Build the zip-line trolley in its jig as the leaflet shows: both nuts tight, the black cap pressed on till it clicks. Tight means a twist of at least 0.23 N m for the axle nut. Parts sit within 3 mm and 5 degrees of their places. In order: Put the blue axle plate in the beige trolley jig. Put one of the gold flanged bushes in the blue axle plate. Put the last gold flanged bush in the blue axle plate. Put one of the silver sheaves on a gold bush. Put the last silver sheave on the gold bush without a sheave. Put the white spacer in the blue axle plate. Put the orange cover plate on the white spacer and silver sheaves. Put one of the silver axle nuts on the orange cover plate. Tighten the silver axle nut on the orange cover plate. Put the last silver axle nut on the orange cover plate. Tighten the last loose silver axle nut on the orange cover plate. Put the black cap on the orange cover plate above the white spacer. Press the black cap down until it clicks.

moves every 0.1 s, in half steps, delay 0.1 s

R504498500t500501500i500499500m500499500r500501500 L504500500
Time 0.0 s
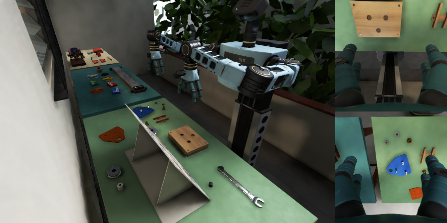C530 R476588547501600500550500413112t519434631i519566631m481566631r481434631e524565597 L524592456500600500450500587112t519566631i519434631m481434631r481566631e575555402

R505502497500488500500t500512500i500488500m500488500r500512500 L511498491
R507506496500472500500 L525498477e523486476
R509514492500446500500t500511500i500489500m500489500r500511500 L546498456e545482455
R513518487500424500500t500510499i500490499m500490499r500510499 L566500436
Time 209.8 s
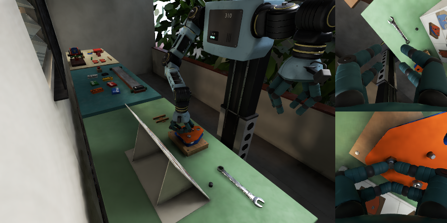C530 R513639440501600500595499468007t519489609i519512609m481505607r481496607e503565514 L580558361500600500401500514030t519523631i519477631m481477631r481523631e653500386

hold
hold
hold
hold
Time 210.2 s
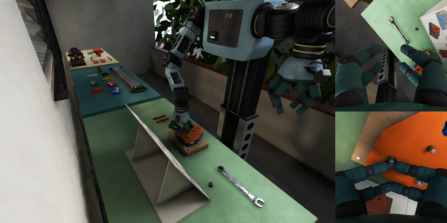C530 R513639440501600500590499456007t519489609i519512609m481505607r481496607e503566514 L580558361500600500401500514030t519523631i519477631m481477631r481523631e653500386

Rt500509493i500486489m500489490r500511490 L493516507500504500500t500499500i500503500m500503500r500498500
Rt500499500i500499500m500500501r500500501 L480538510500508500500t500495499i500508498m500508498r500493498
Rt500498500i500502500m500502500r500498500 L465568513500514500500t500499500i500502500m500502500r500498500
R499498503t500495500i500505500m500504500r500496500 L453592516500520500500t500496499i500506498m500506498r500494498
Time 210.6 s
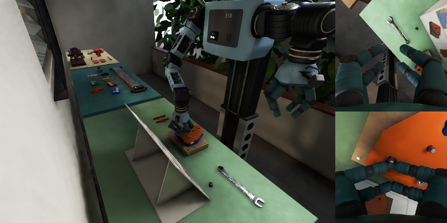C530 R513639440501600500590499456007t519488609i519512609m481506608r481494608e503566514 L578562362500600500401500517024t519521630i519481630m481481630r481520630e652500384

R499484503t500493500i500508500m500509499r500490499 L442618521498524501500t500499500i500501500m500501500r500500501
R499466503t500496500i500505500m500509500r500490500 L434634523498528501500t500500501i500498501m500498501r500501501
R497438507i500502500m500508501r500492501 L429644527498530501500
R492412517 L426648526499530503500r500502501
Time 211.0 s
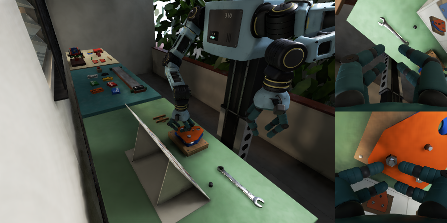C530 R513635440500600500589500455019t519483609i519518609m481514608r481486608e503566515 L568582364501600500405501531022t519520631i519482630m481482630r481519631e642503374

R481388536 L426650526499530503500
R467372557m500501501 L427648528499532503500
R454366577 L427646528498532504500
R447368591 L429642527498530504500e393584478
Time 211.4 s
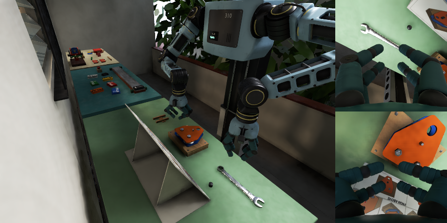C530 R509617446500600499589499455019t519483609i519518609m481517609r481483609e497563521 L556607368501600501412500547025t519521631i519480631m481480631r481520631e625515363

R441372600e443444582 L437628524497526502500e401576490
R440374603e441426586 L446610520497524502500
R438376604e440406588 L459584514497518502500
R440376603e450396592 L469560511498514504500
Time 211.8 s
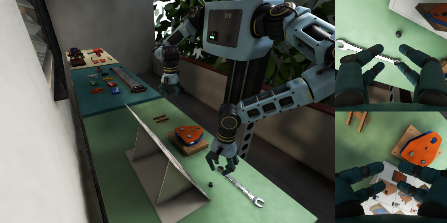C530 R499595463500600498589499455019t519483609i519518609m481517609r481483609e488554536 L545629372501600501420500560025t519521631i519480631m481480631r481520631e608528361

R441376604e462388596 L483534506
R442376606e481392600 L493516504
R443382615
R446394623
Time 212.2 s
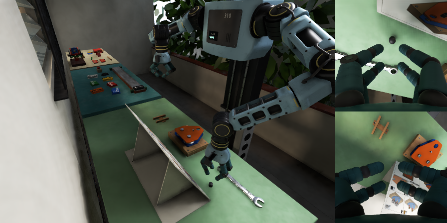C530 R489574480500600499589499455019t519483609i519518609m481517609r481483609e481536553 L542635373500600500423500564025t519521631i519480631m481480631r481520631e602533362

R450412637
R455430648
R464454659
R471472666503500501500
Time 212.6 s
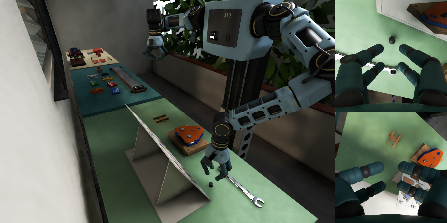C530 R481560503500600499589499455019t519483609i519518609m481517609r481483609e490519575 L542635373500600500423500564025t519521631i519480631m481480631r481520631e602533362

R478484669
R481490662
R484494646e639418532
R487496625
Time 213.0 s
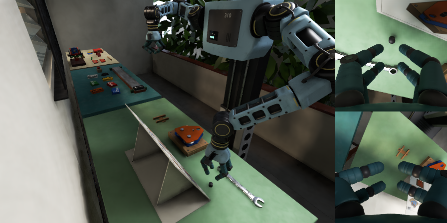C530 R477558531501600499589499455019t519483609i519518609m481517609r481483609e517496593 L542635373499600500423500564025t519521631i519480631m481480631r481520631e602533362

R491498596
R492500572
R497500543
hold
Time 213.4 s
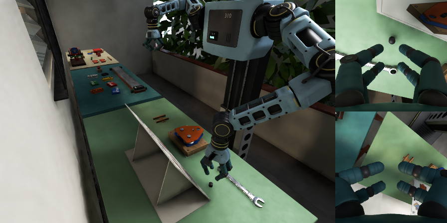C530 R475557547500600499589499455019t519483609i519518609m481517609r481483609e533489594 L542635373499600500423500564025t519521631i519480631m481480631r481520631e602533362

hold
hold
hold
hold
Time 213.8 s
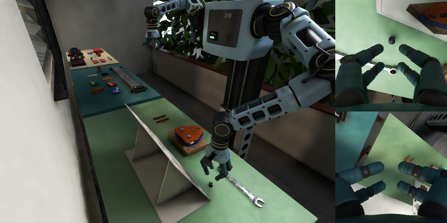C530 R475557548500600500589500455019t519483609i519518609m481517609r481483609e534488594 L542635373499600500423500564025t519521631i519480631m481480631r481520631e602533362

hold
R504498500 L504498500
hold
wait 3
L503514505
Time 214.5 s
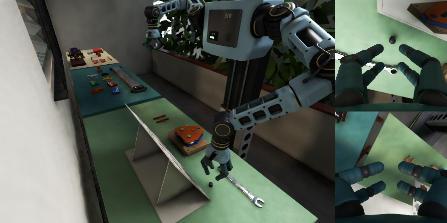C530 R475557548500600500589500455019t519483609i519518609m481517609r481483609e534488594 L542635373499600500423500564025t519521631i519480631m481480631r481520631e602533362

L505530508
L506544510
L505550508
L506548506500500500500
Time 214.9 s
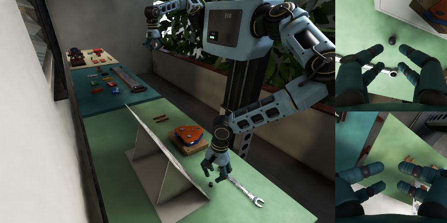C530 R475557548500600500589500455019t519483609i519518609m481517609r481483609e534488594 L543640374500600500423500564025t519521631i519480631m481480631r481520631e601535362

L504542502
L504534502
L503526501500500500500
hold
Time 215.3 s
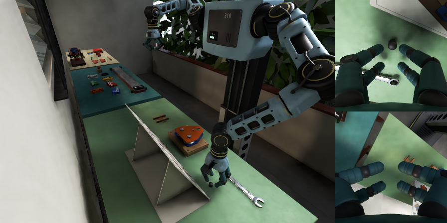C530 R475557548500600500589500455019t519483609i519518609m481517609r481483609e534488594 L543647374500600500423500564025t519521631i519480631m481480631r481520631e598539364

hold
L503502501
hold
hold
hold
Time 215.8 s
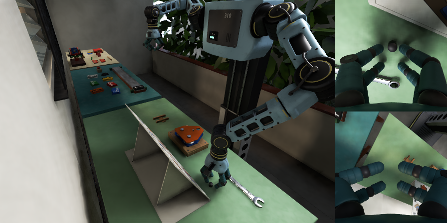C530 R475557548500600500589500455019t519483609i519518609m481517609r481483609e534488594 L543649374500600500423500564025t519521631i519480631m481480631r481520631e597540365

L497498499
L496498500
hold
hold
hold
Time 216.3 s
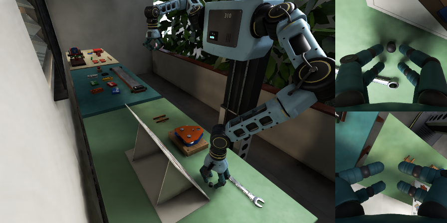C530 R475557548500600500589500455019t519483609i519518609m481517609r481483609e534488594 L542649374500600500423500564025t519521631i519480631m481480631r481520631e597540365

Lt500494500i500505500m500505500r500495500
hold
Lt500494500i500505500m500505500r500495500
Lt500494500i500505500m500505500r500495500
Lt500494500i500505500m500505500r500495500
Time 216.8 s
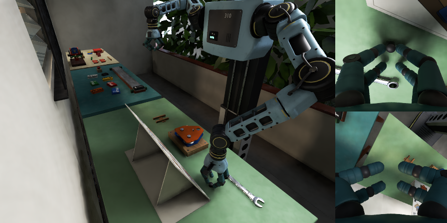C530 R475557548500600500589500455019t519483609i519518609m481517609r481483609e534488594 L542649374500600500423500564014t519515632i519484631m481484631r481516631e597540365

Lt500499500i500501500m500505500r500495500
Lt500500499i500500499m500505500r500495500
Lm500505500r500495500
Lm500505500r500495500
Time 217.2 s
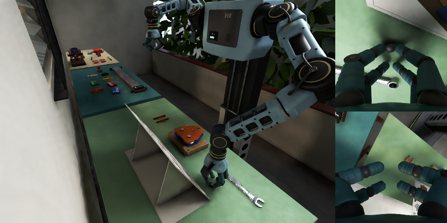C530 R475557548500600500589500455019t519483609i519518609m481517609r481483609e534488594 L542649374500600500423500564014t519514632i519483632m481490631r481510631e597540365

Lm500505500r500495500
Lt500496499i500506498m500503498r500496498
Lt500493498i500510497m500507496r500492496
Lt500490496i500514495m500511493r500488493
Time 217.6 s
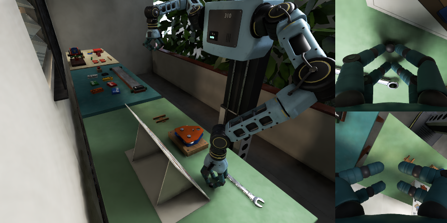C530 R475557548500600500589500455019t519483609i519518609m481517609r481483609e534488594 L542649374500600500423500564013t519513631i519484631m481493631r481507631e597540365

L502490499m500511494r500489494
L502478499i500514495m500511495
L501460502
L500444504
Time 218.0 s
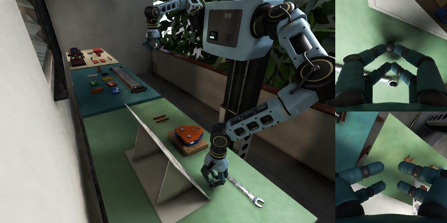C530 R475557548500600500589500455019t519483609i519518609m481517609r481483609e534488594 L542647374500600500423500564011t519511631i519485631m481494630r481505630e597540364

L499418513500504500500
L497400528500506500500
L492394565500508500500
L488404603500510500500
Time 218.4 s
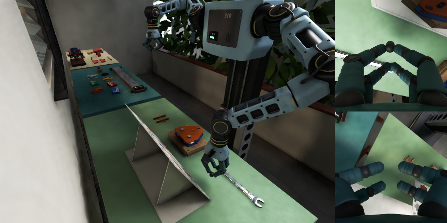C530 R475557548500600500589500455019t519483609i519518609m481517609r481483609e534488594 L542633377499600500424500565011t519511631i519485631m481494630r481505630e602534362

L483432640502512499500e467506500
L480464661502512499500e437530510
L477488672502512499500
L478502673502512499500
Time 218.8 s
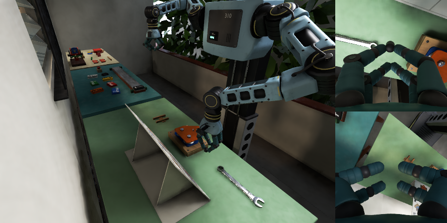C530 R475557548500600500589500455019t519483609i519518609m481517609r481483609e534488594 L539622400500600500429500570010t519511631i519485631m481494630r481505630e599533362

L478510673500512500500
L480514668500512500500
L483518651501510502500
L485520628501508502500
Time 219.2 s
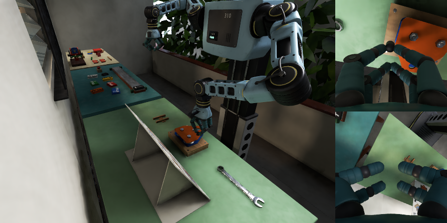C530 R475557548500600500589500455019t519483609i519518609m481517609r481483609e534488594 L535624429500600499434501575010t519511630i519485631m481494630r481505630e582545370

L491522596501506502500
L496520567
L498514537
L501508516503502501500
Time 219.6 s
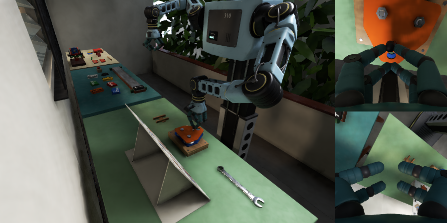C530 R475557548500600500589500455019t519483609i519518609m481517609r481483609e534488594 L533628445500600499436501577010t519511630i519485631m481494630r481505630e571554381

L502502503
hold
hold
hold
hold
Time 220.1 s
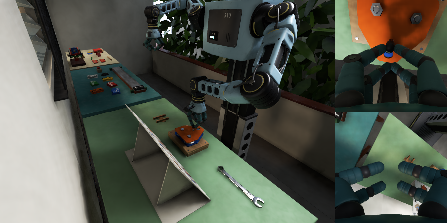C530 R475557548500600500589500455019t519483609i519518609m481517609r481483609e534488594 L533628446500600500437500578010t519511630i519485631m481494630r481505630e571555382

L502500499
hold
L502500496
hold
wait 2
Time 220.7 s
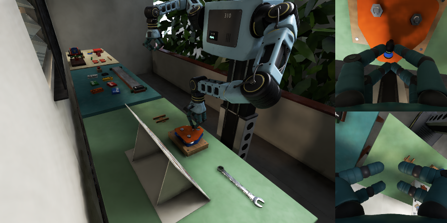C530 R475557548500600500589500455019t519483609i519518609m481517609r481483609e534488594 L533628446500600500437500578010t519511630i519485631m481494630r481505630e571555382

L503500501
L501504502
L502508503
L501510502
L503512501
L503512501
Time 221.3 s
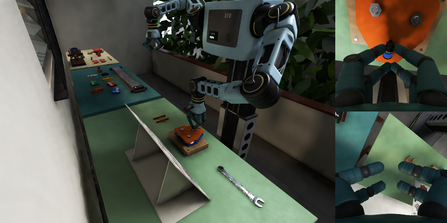C530 R475557548500600500589500455019t519483609i519518609m481517609r481483609e534488594 L533630446500600500437500578010t519511630i519485631m481494630r481505630e571555382

L504510500
L503510501
L502510499
L502510499
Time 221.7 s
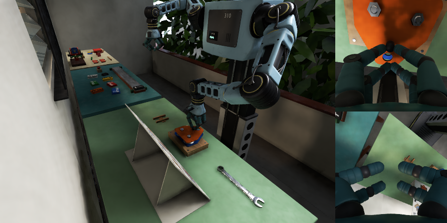C530 R475557548500600500589500455019t519483609i519518609m481517609r481483609e534488594 L533632446500600500437500578010t519511630i519485631m481494630r481505630e571556383

L503510498
hold
L504504500
hold
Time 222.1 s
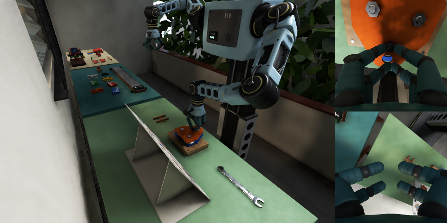C530 R475557548500600500589500455019t519483609i519518609m481517609r481483609e534488594 L533633446500600500437500578010t519511630i519485631m481494630r481505630e571556383

hold
L502500499
hold
Lt500496499i500508498m500506498r500495498
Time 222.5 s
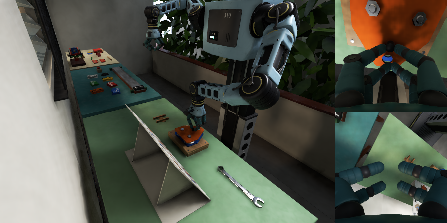C530 R475557548500600500589500455019t519483609i519518609m481517609r481483609e534488594 L533633446500600500437500578010t519511630i519485631m481494630r481505630e571556383

Lt500501500i500501500m500499500r500499500
Lt500502500i500498500m500498500r500502500
Lt500504500i500496500m500496500r500504500
Lt500508500i500492500m500489500r500512500
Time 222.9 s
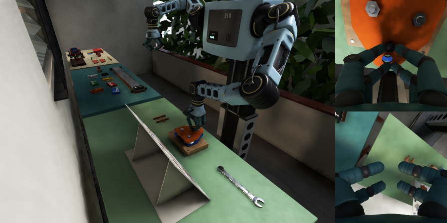C530 R475557548500600500589500455019t519483609i519518609m481517609r481483609e534488594 L533633446500600500437500578013t519513631i519484631m481492631r481506631e571556383

Lt500508500r500512500
Lt500504500i500498500m500491500
Li500502499r500505500
hold
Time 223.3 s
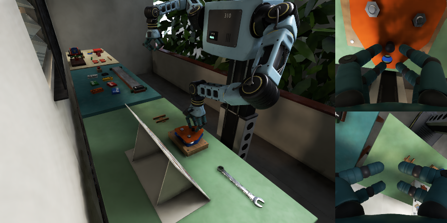C530 R475557548500600500589500455019t519483609i519518609m481517609r481483609e534488594 L533633446500600500437500578027t519521631i519477631m481483631r481517631e571556383

hold
L503496498i500501500
L504490495
L504484495
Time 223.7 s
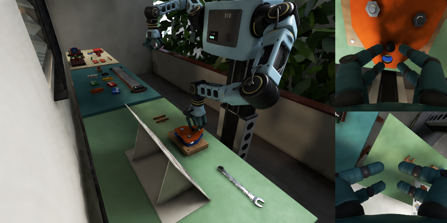C530 R475557548500600500589500455019t519483609i519518609m481517609r481483609e534488594 L533633446500600500437500578024t519520631i519480631m481480631r481519631e571556383

L502480496
L503480498
hold
hold
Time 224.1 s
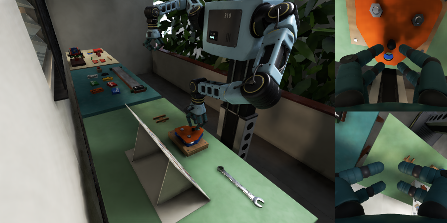C530 R475557548500600500589500455019t519483609i519518609m481517609r481483609e534488594 L533630446500600500437500578024t519520631i519480631m481480631r481519631e571555382

L502498499
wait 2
Lt500496500i500504500m500504500r500496500
L503498501
Lt500496500i500504500
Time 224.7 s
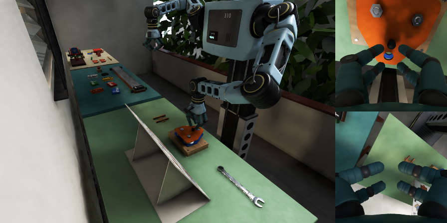C530 R475557548500600500589500455019t519483609i519518609m481517609r481483609e534488594 L533630446500600500437500578021t519518631i519481631m481482631r481518631e571555382

Lt500496500i500504500m500504500r500496500
L502500499t500496500i500504500m500504500r500496500
L502502499t500496500i500504500r500496500
L503506498t500496500i500504500m500504500r500496500
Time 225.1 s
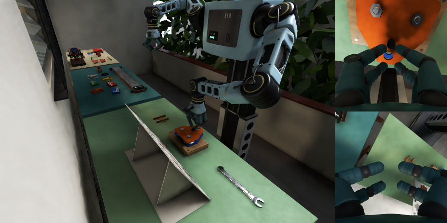C530 R475557548500600500589500455019t519483609i519518609m481517609r481483609e534488594 L533630446500600500437500578011t519513631i519486631m481486631r481514631e571555382

L503510498t500496500i500504500m500504500r500496500
L503510498t500496500i500504500m500504500r500496500
L503510501t500496500i500504500m500504500r500496500
L503508501t500496500i500504500m500504500r500496500
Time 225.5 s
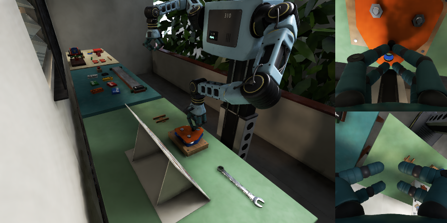C530 R475557548500600500589500455019t519483609i519518609m481517609r481483609e534488594 L533631446500600500437500578002t518509631i519490631m481490631r481509631e571555382

L503510501t500501500i500499500m500504500r500496500
L504512500t501500500i500501500m500502500r500498500
L503514498t500497499i500506498m500504498r500496498
L503512498t500494498i500509496m500507496r500493496
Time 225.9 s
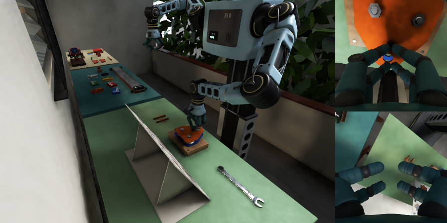C530 R475557548500600500589500455019t519483609i519518609m481517609r481483609e534488594 L533632446500600500437500578001t519508631i519490631m481493631r481507631e571556383

L503512498
Lm500506497
Li500508497
hold
hold
L502500499500500500500
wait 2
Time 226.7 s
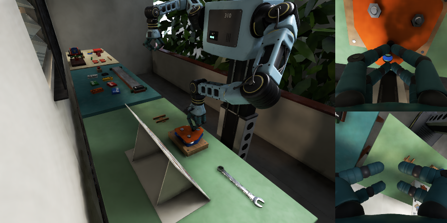C530 R475557548500600500589500455019t519483609i519518609m481517609r481483609e534488594 L533632446499600499437500578000t519507630i519491630m481494630r481506630e571556383

Li500509497
L502500499500500500500
hold
Lt500495498i500509497m500507497r500493497
Lt500494497i500511495m500509496r500491496
hold
L502500499t500492497i500513494m500511495r500489495
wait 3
L503502498t500494497i500511495m500509496r500491496
L503510498502500499500t500501498i500503497m500500498r500500498
L505514497t500511500i500491500m500489501r500511501
